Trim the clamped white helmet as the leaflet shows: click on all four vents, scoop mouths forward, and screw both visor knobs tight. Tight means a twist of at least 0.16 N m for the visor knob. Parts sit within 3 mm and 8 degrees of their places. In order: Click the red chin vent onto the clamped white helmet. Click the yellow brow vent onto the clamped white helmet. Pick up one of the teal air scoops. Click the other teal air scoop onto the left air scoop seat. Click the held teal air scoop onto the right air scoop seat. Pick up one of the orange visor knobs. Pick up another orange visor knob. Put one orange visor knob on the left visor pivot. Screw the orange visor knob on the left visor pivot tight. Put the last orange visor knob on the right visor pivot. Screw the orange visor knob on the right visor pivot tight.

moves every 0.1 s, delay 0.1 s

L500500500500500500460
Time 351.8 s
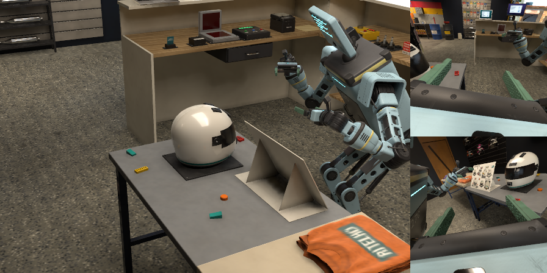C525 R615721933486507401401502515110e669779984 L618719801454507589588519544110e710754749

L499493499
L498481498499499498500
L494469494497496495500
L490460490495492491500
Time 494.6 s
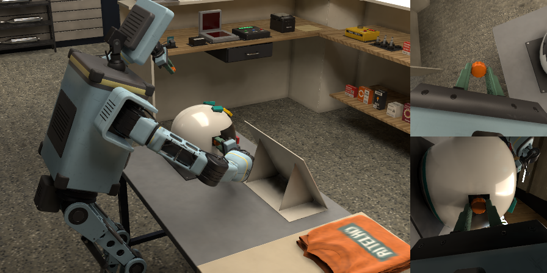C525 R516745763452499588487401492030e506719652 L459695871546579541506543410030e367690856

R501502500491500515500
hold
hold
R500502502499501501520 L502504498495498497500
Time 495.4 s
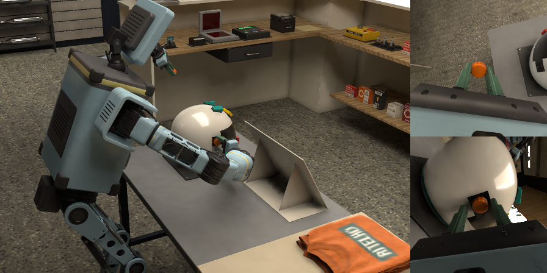C525 R516745764452500588508400504050e507718653 L460699870550580532517528405030e364691856

R502499496 L506517493472488489500
R506499488 L506517493471488490500
R510498477500500498500 L506517492471487492500
R511495465502502488500 L506516492471488494500
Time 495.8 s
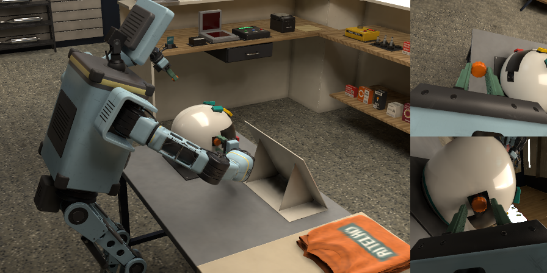C525 R517745761453500588508400504050e507717651 L463706866561579508536482409030e359692854

R511491458504504477500 L506516492470489495500
R508489459505505470500 L505517492469489497500
R505487465505504466500 L505517492469489499500
R503487471504503464500 L506517492470490501500
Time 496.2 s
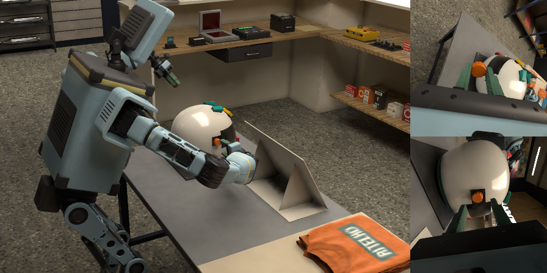C525 R521741744459509591477403500050e506711633 L466713863567572484548442434030e357696853

R503486475503501464500 L506517492469491502500
R503487478502500465500 L505517491469492504500
R503486480501499465500 L505516491469493505500
R503486481500498465500 L505515491469494507500
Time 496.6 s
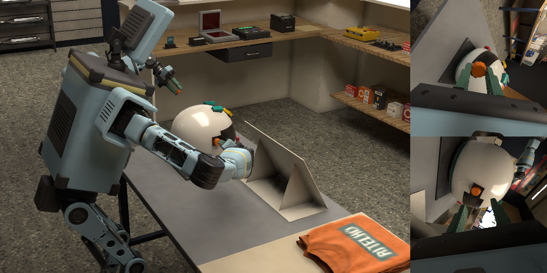C525 R522736733471525592429429497050e501702618 L468721859569561462557421476030e361703852

R503486482498497465500 L505516491469495508500
R504486484497495465500 L506515491470496510500
R505486485496494465500 L506515490470497511500
R506486485495493465500 L506515490470498512500
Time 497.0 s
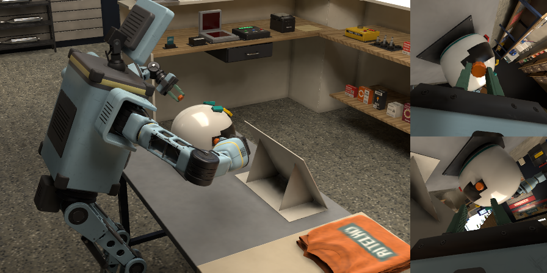C525 R524729725485540590403476494050e497693609 L470727855566546441567427517030e368711850

R506485486494492466500 L505515489471500514500
R507485487493491466500 L506514489472501515500
R508486487491490467500 L506514488472502516500
R508486488490489468500 L507514486472503517500
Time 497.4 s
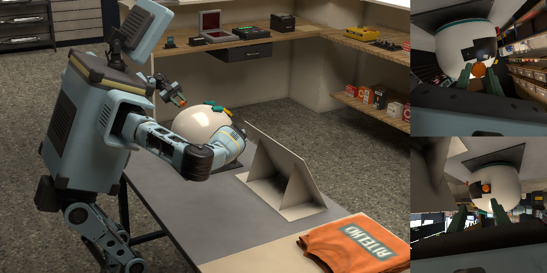C525 R526723719499553585406527482050e493686603 L473733851559528424578457545030e378717847

R509485489489488468500 L508513484473505517500
R510485490488487469500 L509512479474506518500
R511485490487486470500 L511511476477507518500
R512486490485486471500 L512508475485505512500
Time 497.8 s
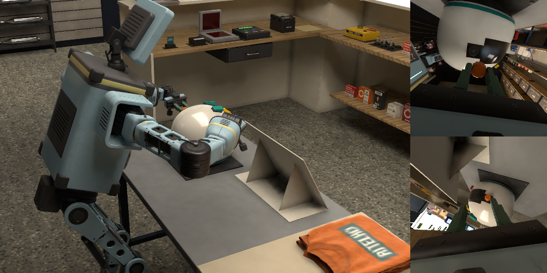C525 R530716714513564576434563459050e492683602 L476739844548508413588500548030e391722843

R512486491484485472500 L511504478493503505500
R513485492483484472500 L505502486497501502500
R514485492482484473500
R515485492481483475500 L500500501
